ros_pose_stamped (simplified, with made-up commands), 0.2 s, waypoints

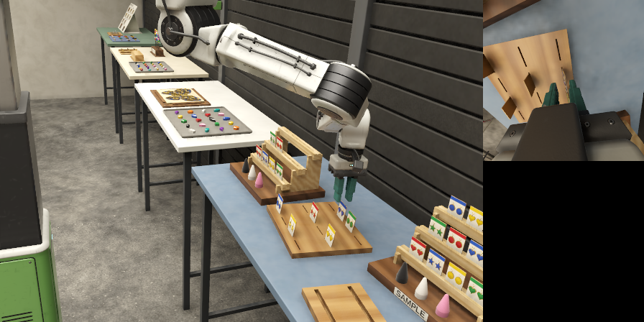R 774 -50 86, 0 1 -100, 99 -16 0, 24. Base. Camera 50 -1043 671, 35 86 -38, 93 -36 5
pose: {position: {x: 0.7737, y: -0.0496, z: 0.0856}, orientation: {x: -0.760, y: -0.650, z: -0.002, w: 0.002}}
gripper: {position: 0.0238}
base: {forward: 0.0000, left: 0.0000, turn_left: 0.000}

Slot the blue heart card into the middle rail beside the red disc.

pose: {position: {x: 0.7739, y: -0.0496, z: 0.0783}, orientation: {x: -0.763, y: -0.646, z: 0.001, w: 0.006}}
base: {forward: 0.0001, left: 0.0000, turn_left: 0.000}
